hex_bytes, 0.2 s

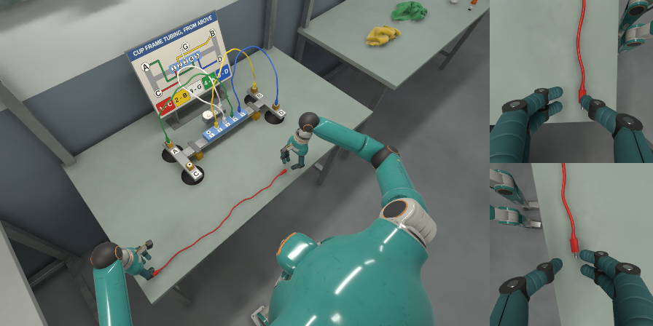R 198 975 609, -15 98 -12, -59 1 81, 24, tips 0 -21 145, 12 20 147, -12 20 146. L -318 977 204, 16 98 11, 61 0 -79, 24, tips 0 21 146, 12 -20 147, -12 -20 147. Base. Camera 1040, 1 85 53, 100 -1 0

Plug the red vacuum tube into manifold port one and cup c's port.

800800800800800800CFC800800800800800800800800800800800800800800800CFE80080080080080080080080080078A7EB891
